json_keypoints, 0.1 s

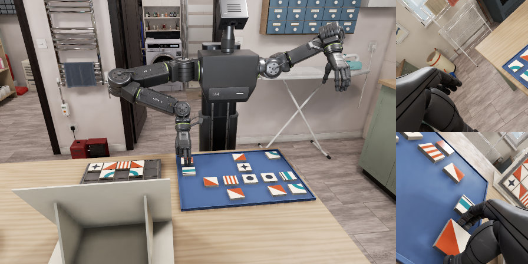R 390 -225 882, 0 0 -100, 100 -4 0, 49, tips 13 9 105, 20 70 106, 6 70 106, -8 34 55, -18 33 50. L 417 324 1187, 0 0 -100, -100 -1 0, 81, tips 13 10 103, 18 -89 104, 3 -90 105, -11 -90 102, -24 -88 86. Base. Camera 1355 -296 1475, -89 11 -44, 12 99 0
{"right": {"points": [390.1, -225.5, 1002.1, 355.4, -223.8, 882.3, 423.9, -226.7, 882.0], "thumb": [12.6, 8.8, 104.6], "index": [20.1, 69.7, 105.6], "middle": [5.6, 70.2, 105.8], "ring": [-8.3, 33.6, 55.4], "little": [-17.8, 33.0, 50.0]}, "left": {"points": [417.2, 323.4, 1307.0, 366.8, 323.1, 1187.1, 467.4, 323.9, 1187.0], "thumb": [12.7, 10.4, 103.3], "index": [17.7, -89.0, 104.3], "middle": [3.4, -89.5, 105.2], "ring": [-10.5, -90.1, 102.1], "little": [-23.7, -87.9, 85.7]}, "base": [0.0, 0.0, 0.000]}

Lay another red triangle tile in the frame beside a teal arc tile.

{"right": {"points": [390.1, -226.4, 997.6, 359.0, -224.8, 877.7, 420.6, -227.3, 877.5], "thumb": [13.0, 17.2, 104.1], "index": [19.5, 66.9, 105.6], "middle": [5.6, 67.3, 104.7], "ring": [-8.3, 33.6, 53.4], "little": [-17.8, 33.0, 48.5]}, "left": {"points": [417.1, 323.7, 1307.0, 366.7, 323.2, 1187.0, 467.3, 324.1, 1187.0]}}
